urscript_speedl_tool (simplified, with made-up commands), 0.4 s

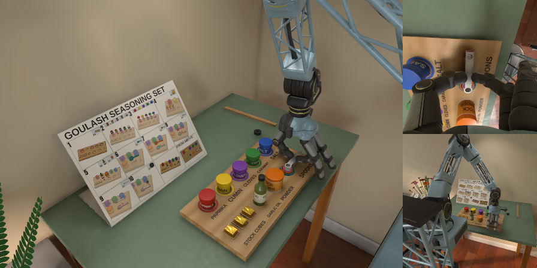R 283 638 740, 5 100 -4, 75 -7 -66, 7, tips 0 -17 158, 30 111 168, 0 13 160, -30 101 173. Camera 686, -3 58 82, 100 5 0

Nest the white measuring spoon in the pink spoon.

speedl(in_tool([-0.001, -0.002, 0.019, 0.00, 0.00, 0.00]), a=5)
rq_move(255)
set_thumb([0.000, 0.000, 0.000])
set_index([0.000, 0.000, 0.000])
set_middle([0.000, 0.000, 0.000])
set_ring([0.000, 0.000, 0.000])
